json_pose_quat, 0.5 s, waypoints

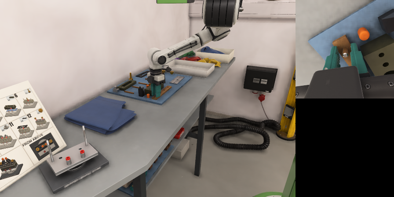R 690 -182 889, 0 0 -100, 95 -33 0, 25. Base. Camera 139 822 1397, 47 -77 -42, -86 -51 -3
{"arm": {"position": [0.690, -0.182, 0.889], "rotation": [0.001, -0.814, -0.580, 0.000], "gripper": 0.025}, "base": [0.000, 0.000, 0.000]}

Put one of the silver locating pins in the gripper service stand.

{"arm": {"rotation": [0.001, -0.813, -0.582, 0.000], "gripper": 0.002}}
